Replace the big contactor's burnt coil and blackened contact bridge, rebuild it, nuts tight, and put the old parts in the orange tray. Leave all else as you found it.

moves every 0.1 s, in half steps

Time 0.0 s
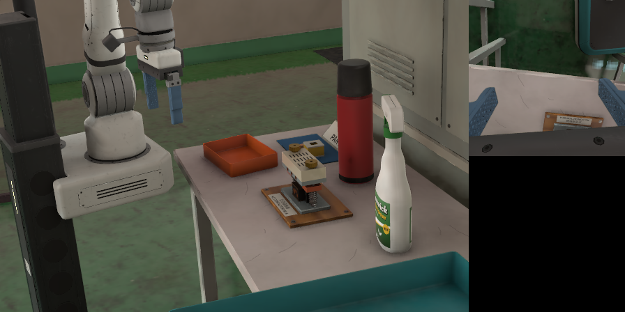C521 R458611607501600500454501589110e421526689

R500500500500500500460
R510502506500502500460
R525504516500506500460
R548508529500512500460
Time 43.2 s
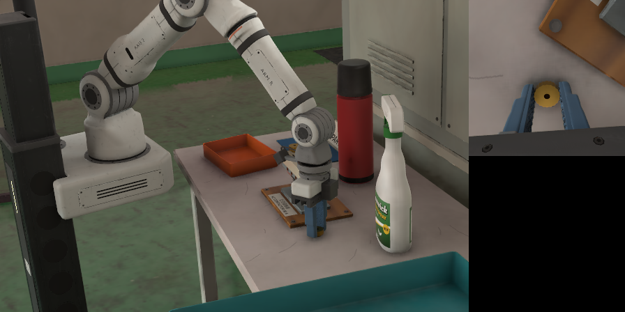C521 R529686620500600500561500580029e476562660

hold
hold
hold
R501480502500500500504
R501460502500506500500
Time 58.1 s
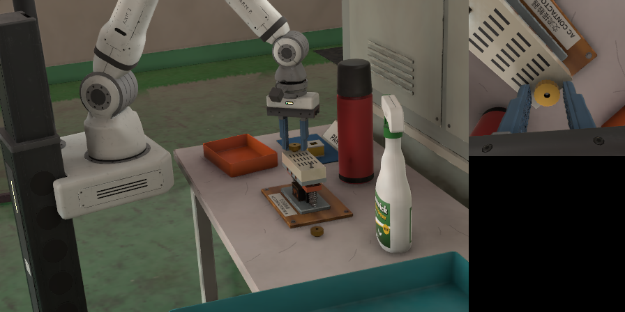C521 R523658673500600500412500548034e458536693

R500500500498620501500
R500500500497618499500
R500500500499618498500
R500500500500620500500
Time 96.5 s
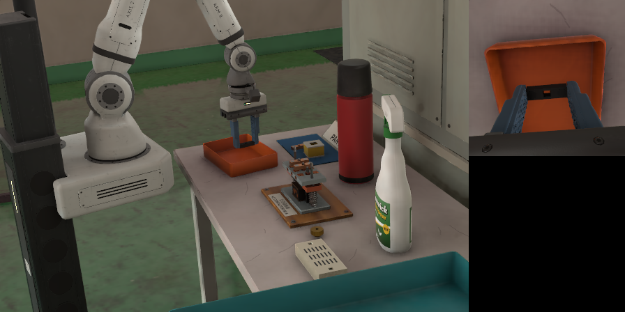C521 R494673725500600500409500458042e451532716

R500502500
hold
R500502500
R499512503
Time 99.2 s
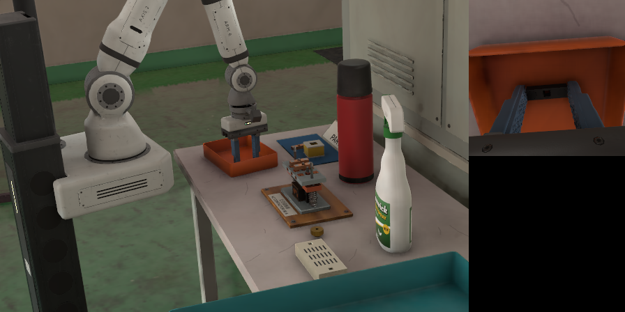C521 R494686726500600500410500457048e465539719

hold
hold
hold
R500480500500500500516
R499456498
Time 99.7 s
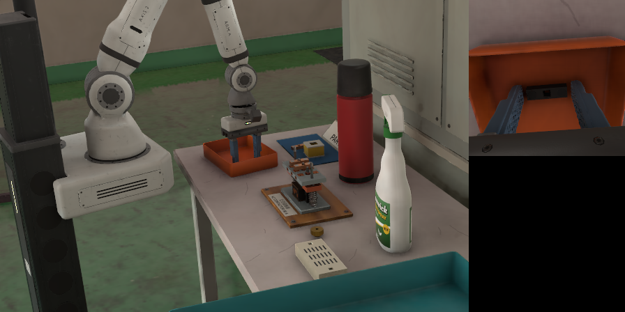C521 R494685726500600500410500457054e463538719

R502428492500502500500
R508412482
R523414458500504500500
R531430433500506500500
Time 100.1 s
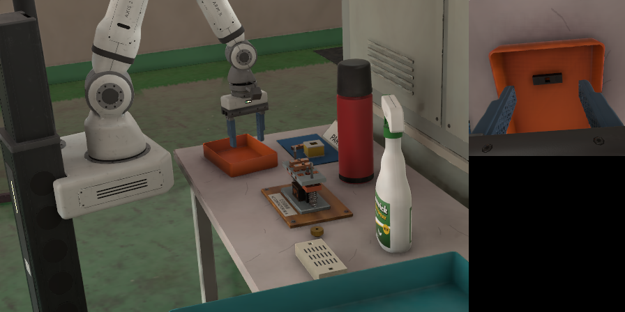C521 R496669722500600500409500458067e448531714

R542446415500508500500
R546456409500508500500
R546462406498508501500
R547468403498508501500
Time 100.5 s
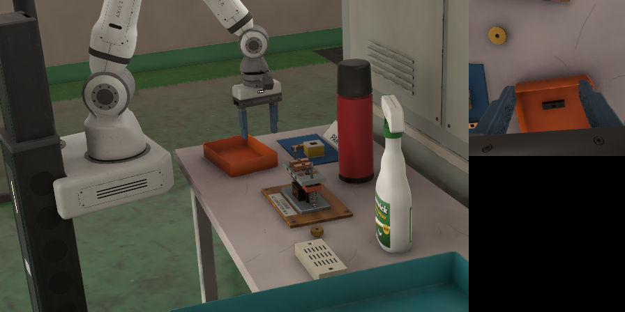C521 R504659704500600500407500463067e444529706

R549472402498508501500
R549474402500508500500
R549478402500506500500
R548482401499506498500
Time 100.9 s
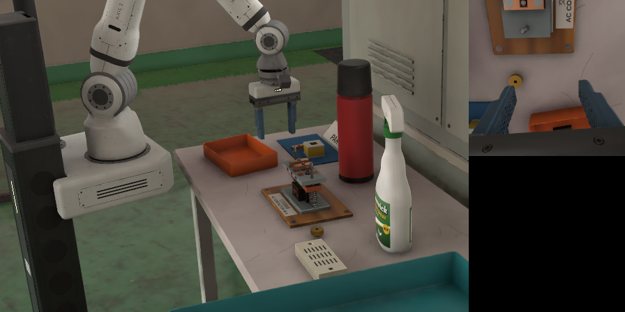C521 R514653684500600501405500468067e448531699

R548486401497506499500
R547494403498508501500
R542518415498506501500
R533544432500506500500
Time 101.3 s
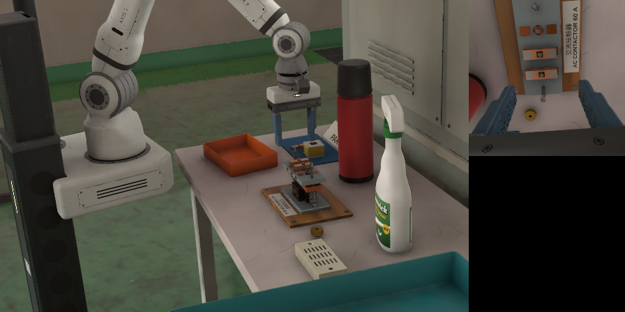C521 R524653665499600500404500473067e456536691

R518562463
R507568487
R500556500
R499538503
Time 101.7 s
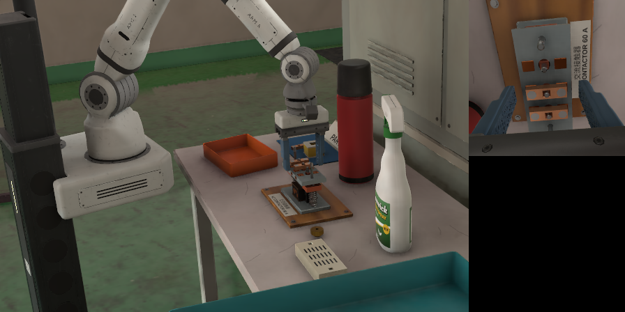C521 R526665660499600500403500474067e465541685

R498518501
hold
R500500500
hold
R500500500500500500481
R500500500
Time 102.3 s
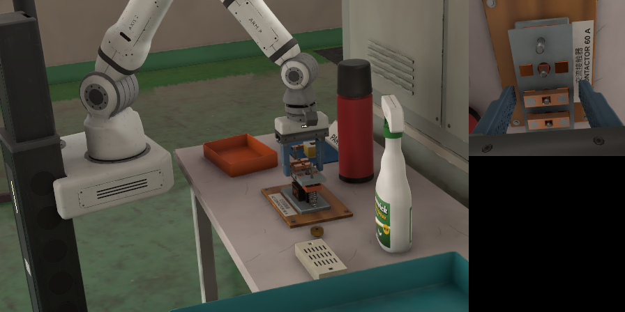C521 R526667660500600500403500474067e466542685

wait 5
R500500500500500500490
hold
hold
hold
hold
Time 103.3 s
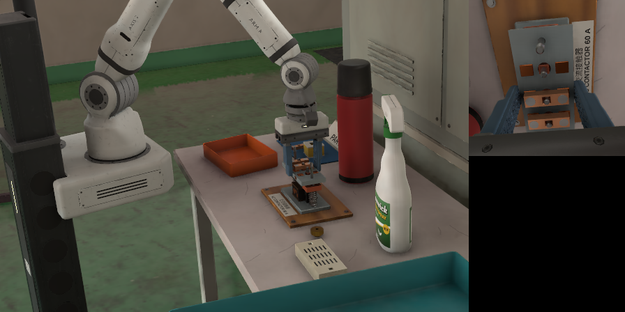C521 R526668660500600500403500474056e466542685

R500488500
R500478500
R500468500
R500466500
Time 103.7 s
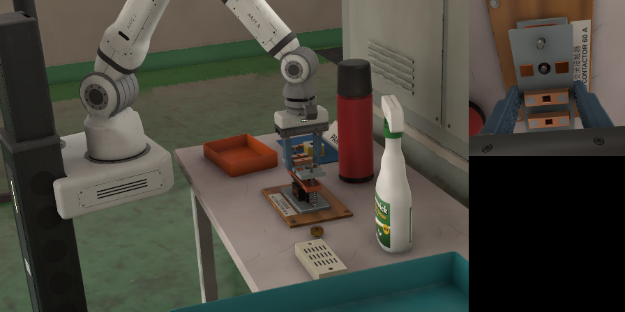C521 R526663660500600500403500474056e464541686

R500466500
R500468500
R500466500
R499464498
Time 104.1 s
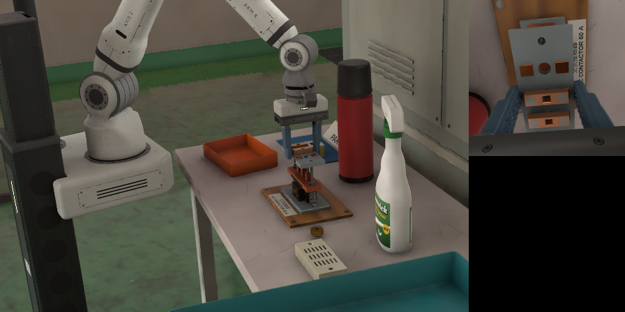C521 R526656660500600500403500474056e461538687

R494458485
R486454471
R475466450
R465484432
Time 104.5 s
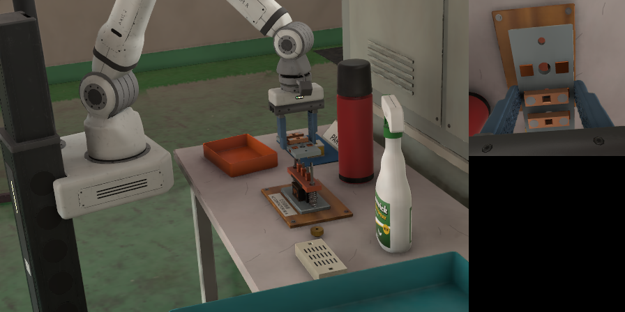C521 R522649653500600500403500474056e456536687

R460504424
R462514423
R464524426
R465530428
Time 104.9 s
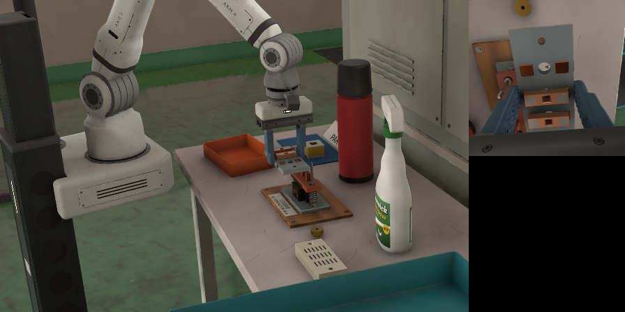C521 R515652637500600501403500474056e454537680

R465540432
R468548438
R472558445
R476566452
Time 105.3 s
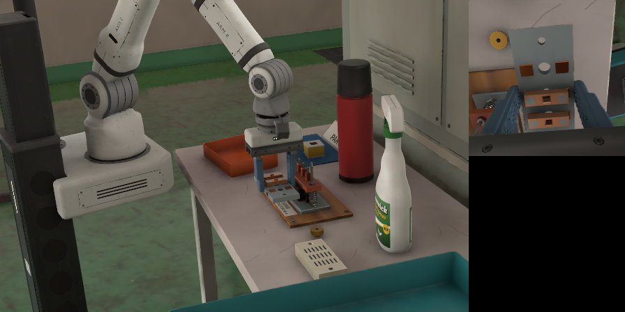C521 R509661626500600500403500474056e456541671

R479574461
R484578470
R489576481
R494570489
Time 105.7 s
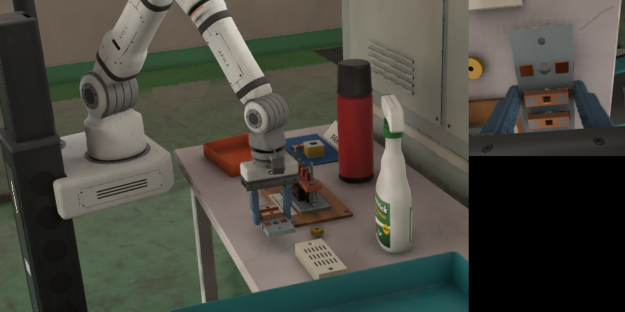C521 R506679619500600500403500474056e461549662

R497554495
R499536498
R500516500
hold
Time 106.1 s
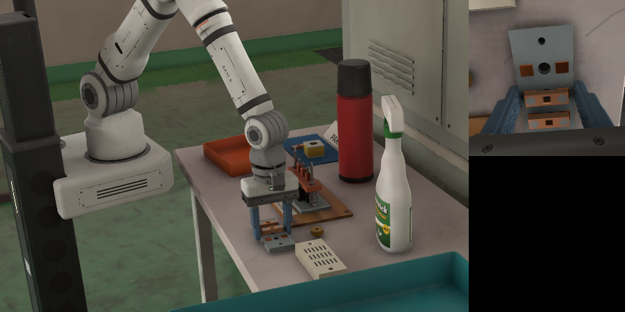C521 R506685619500600500403500474056e464553658

R500500500
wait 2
R500502500
R500506500
R500510500
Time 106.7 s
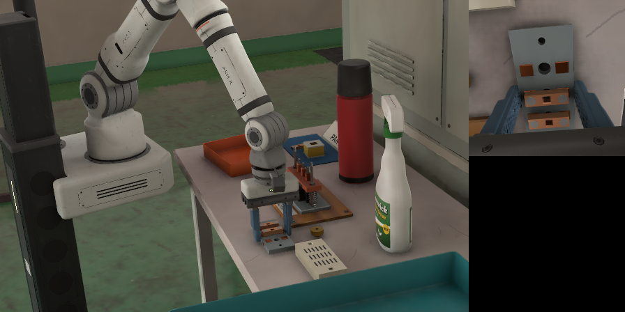C521 R506686618500600500403500474056e464554658

R500512500
R500500500
hold
hold
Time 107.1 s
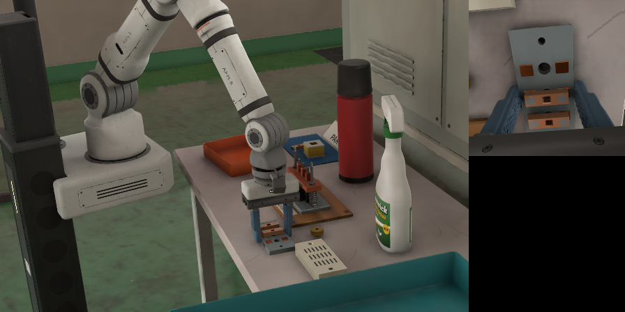C521 R506687618500600500403500474056e465554658

hold
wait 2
R498500501500500500510
R498500501500500500509
hold
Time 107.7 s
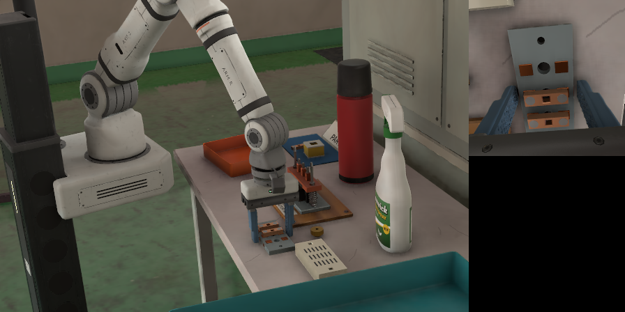C521 R505687619500600500403500474066e465554658

hold
hold
hold
R500478500
R501452502
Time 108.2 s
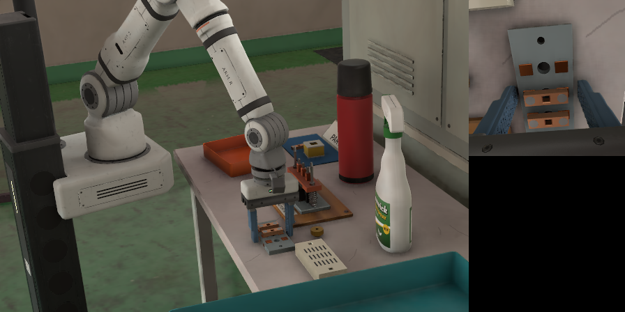C521 R505686619500600500403500474065e464554658

R503418505
R508400514
R516392530
R524398548
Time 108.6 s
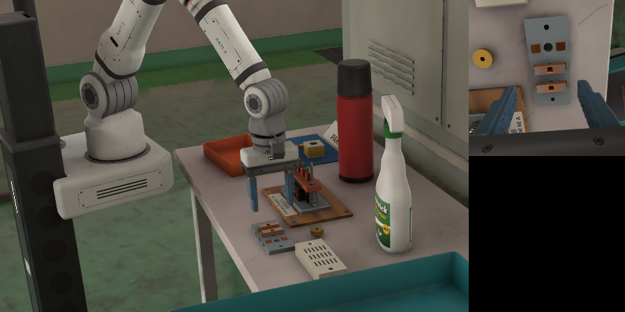C521 R507667622500600500403500474065e457544667

R535414568
R543430582
R547450593
R549464598
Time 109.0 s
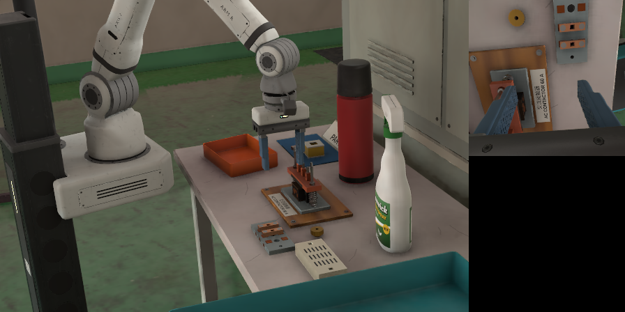C521 R515652637500600500403500474065e454537680

R551484602
R550502600
R539540579
R525574550
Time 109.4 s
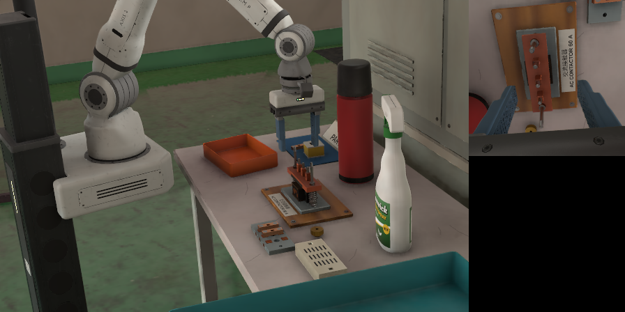C521 R525652657500600500403500474065e458537687

R513592523
R504588507
R498566501
R497542499
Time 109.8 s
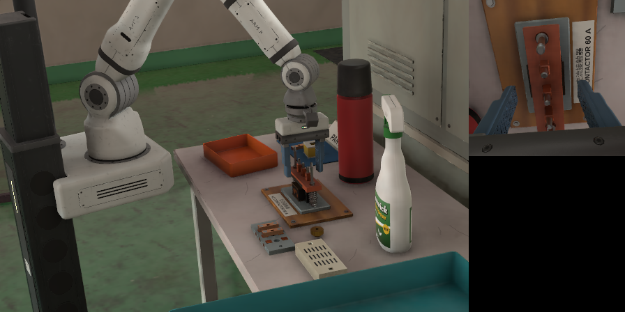C521 R526669660499600500403499474065e467543685

R500520500
hold
hold
hold
R500498500500500500461
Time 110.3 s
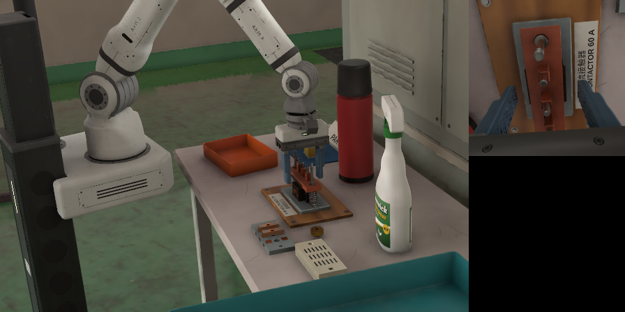C521 R526672660500600500403500474065e469544684

hold
hold
hold
hold
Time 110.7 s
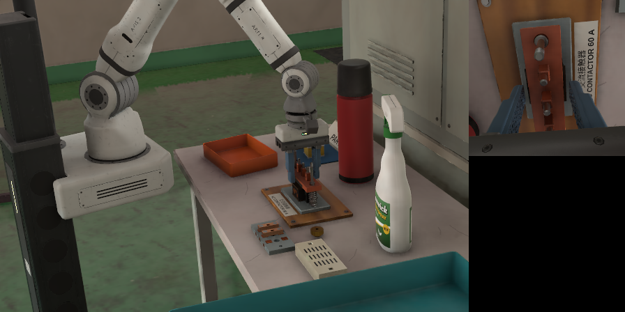C521 R526672660500600500403500474043e469544684

hold
hold
hold
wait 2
R500486500
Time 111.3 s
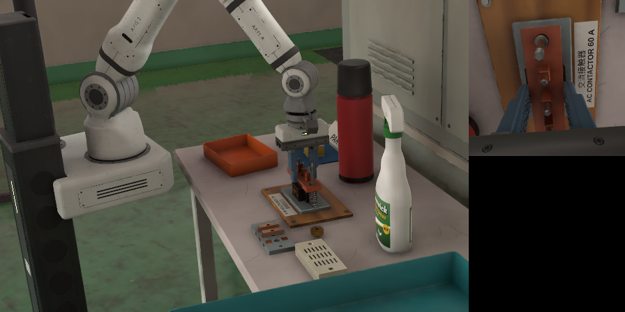C521 R526672660500600500403500474035e469544684

R500470500
R500458500
R500454500
R500456500
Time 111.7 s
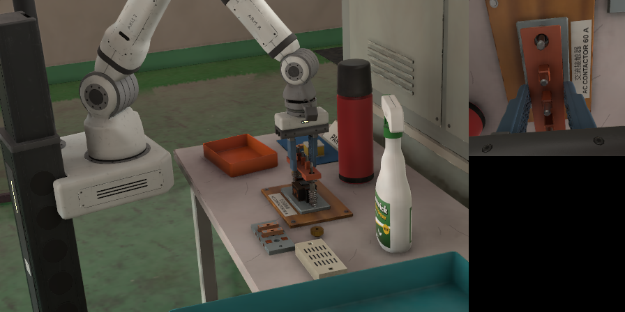C521 R526664660500600500403500474035e465541686

R500454500
R500454500
R496452497
R473450497
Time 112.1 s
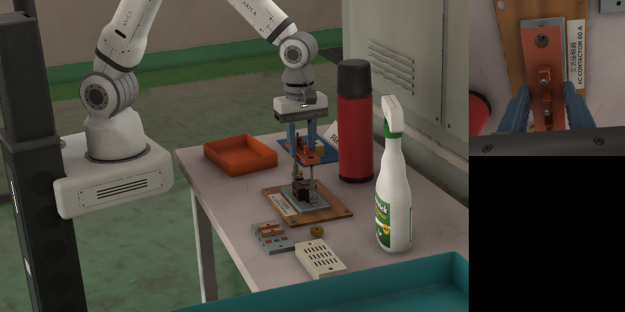C521 R526655660500600500403500474035e460538688

R444452494
R415476490
R397510488
R400546489
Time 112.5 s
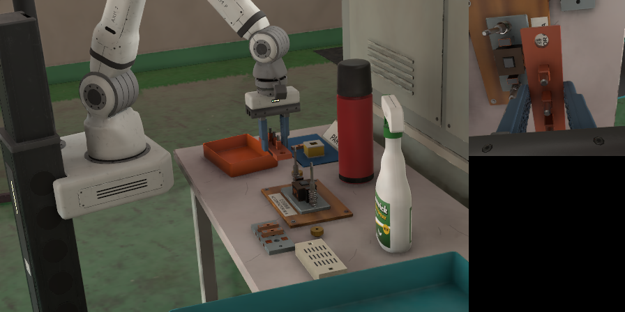C521 R508652657500600500403500474035e448532690

R413570491
R434590493
R451602495
R471604498
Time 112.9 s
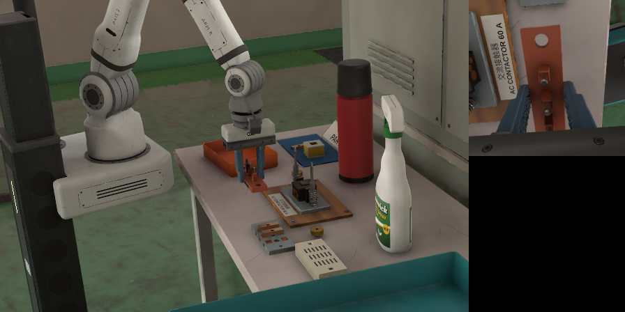C521 R496671656500600500403500474035e450534685

R483598498
R493576499
R496550500
R498522501
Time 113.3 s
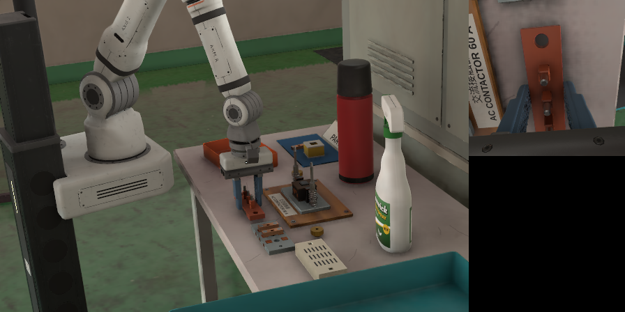C521 R494685656500600500403500474035e461542677

hold
hold
hold
R500500500
R500504500
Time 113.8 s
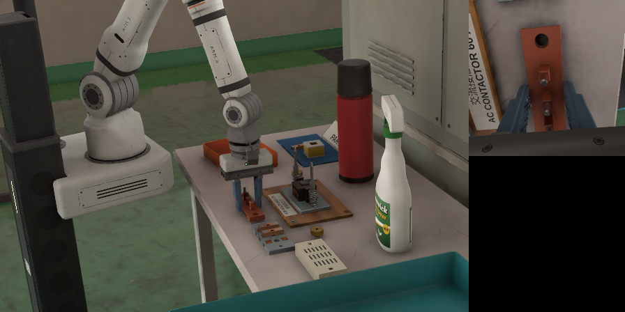C521 R494686656500600500403500474035e462542677

R500508500
R500508500
R500508500
R500498500
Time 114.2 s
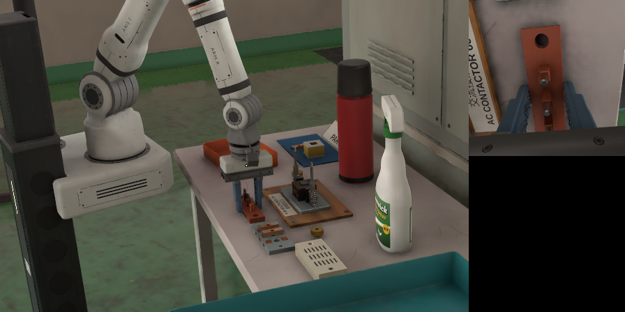C521 R494687656500600500403500474035e462543676

hold
hold
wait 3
R500500500500500500510
R500500500500500500509
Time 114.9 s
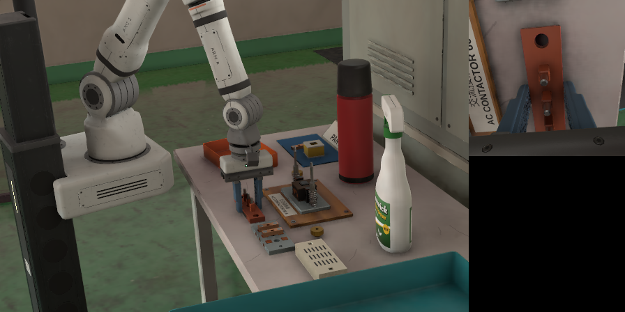C521 R494687656500600500403500474036e462543676

hold
hold
hold
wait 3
R500480500500500500514
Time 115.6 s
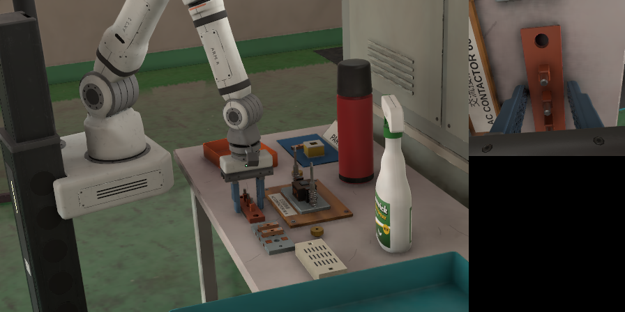C521 R494687656500600500403500474044e462543676

R501456502
R505426502
R512406500
R526396502
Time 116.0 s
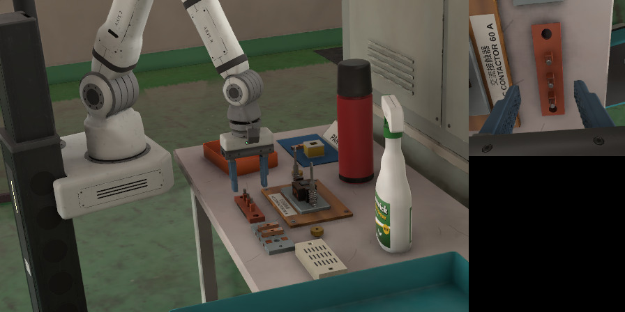C521 R496671656500600500403500474058e453536682

R539398504
R558410507
R575422507500500500500
R592444509
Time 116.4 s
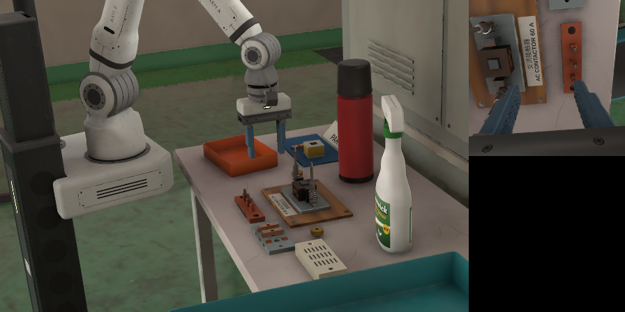C521 R508653658500600500403500474058e447532690

R600470511
R593510511
R576546509
R543582504
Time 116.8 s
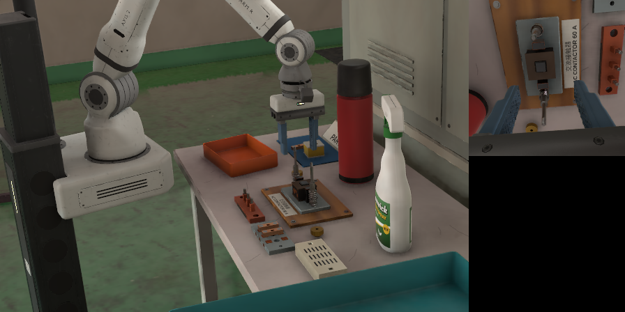C521 R525656660499600500403499474058e458537688

R517600502
R500598500
R498582501
R498560501
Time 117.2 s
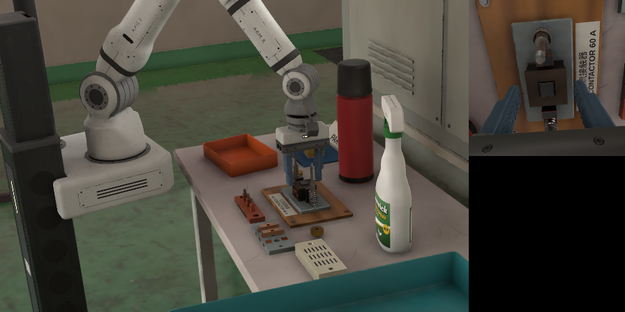C521 R526675660500600500403500474058e470545684

R498538501
R497518499
R499504498
hold
hold
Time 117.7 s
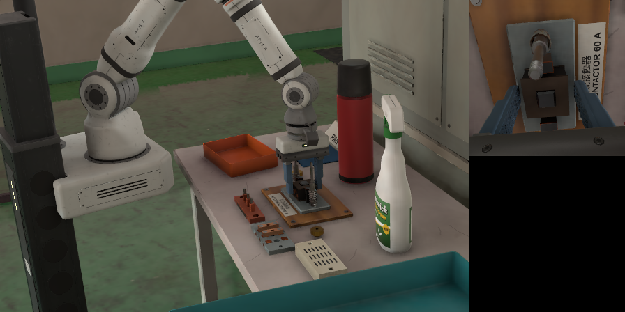C521 R526679660500600500403500474058e472547682

R500500500500500500479
hold
hold
hold
hold
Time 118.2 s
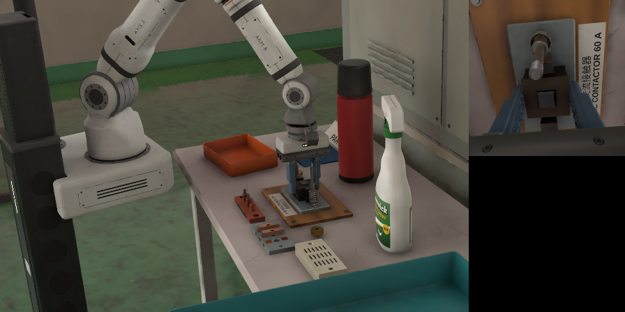C521 R526679660500600500403500474045e472547682

hold
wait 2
R500484500
R500470500
R500458500
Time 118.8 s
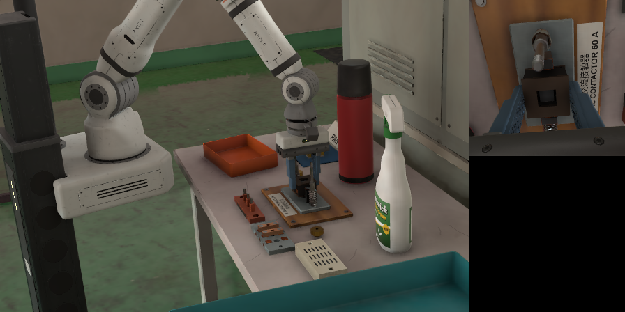C521 R526675660500600500403500474045e471546683

R500454500
R500444500
R500432500
R500412500
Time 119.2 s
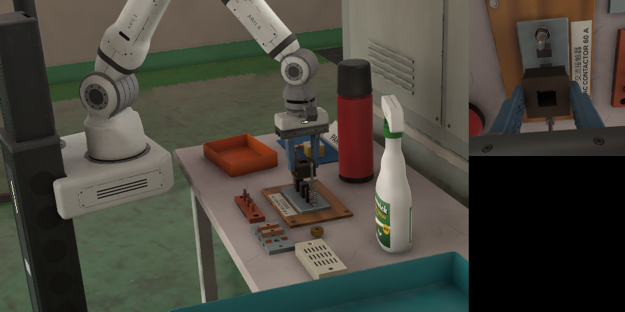C521 R526663660500600500403500474045e465541686

R498398505
R485412531500498500500
R469440560500496500500
R457474588500494500500
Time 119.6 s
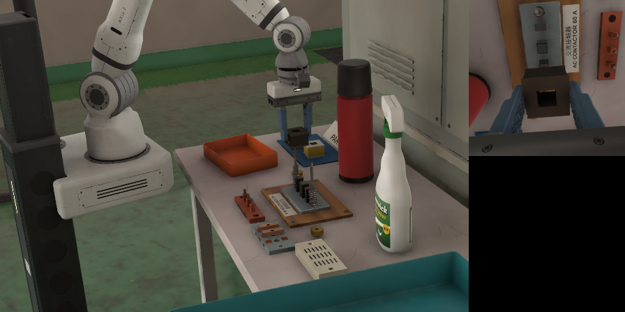C521 R522648668500600500404500472045e453534692

R452494599500494500500
R449506603501494502500
R449512603501494502500
R449516603500494500500
